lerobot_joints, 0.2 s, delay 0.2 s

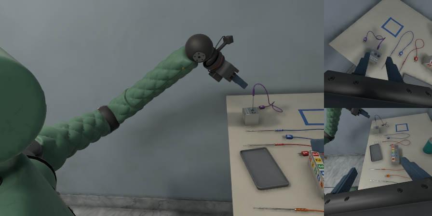R joints 58 70 -25 135 -78 68 6, 570 -242 296, 44 68 -59, 84 -54 1, 110. L joints 58 42 -36 117 -127 91 31, 818 215 180, 66 -22 -72, -32 -95 0, 40. Torso joints 481. Camera 116 -390 608, 46 75 -48, 81 -58 -12
{"right_j1.pos": 58.0, "right_j2.pos": 69.8, "right_j3.pos": -24.9, "right_j4.pos": 135.4, "right_j5.pos": -78.2, "right_j6.pos": 68.0, "right_j7.pos": 6.1, "right_grip.pos": 100, "left_j1.pos": 58.1, "left_j2.pos": 42.1, "left_j3.pos": -35.5, "left_j4.pos": 116.5, "left_j5.pos": -127.3, "left_j6.pos": 91.4, "left_j7.pos": 31.4, "left_grip.pos": 37, "t1.pos": 480.9}

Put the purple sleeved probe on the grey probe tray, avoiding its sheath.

{"right_j1.pos": 58.0, "right_j2.pos": 69.8, "right_j3.pos": -24.9, "right_j4.pos": 135.5, "right_j5.pos": -78.3, "right_j6.pos": 67.9, "right_j7.pos": 6.2, "right_grip.pos": 100, "left_j1.pos": 58.0, "left_j2.pos": 41.6, "left_j3.pos": -36.0, "left_j4.pos": 115.8, "left_j5.pos": -127.9, "left_j6.pos": 91.2, "left_j7.pos": 31.5, "left_grip.pos": 37, "t1.pos": 480.9}
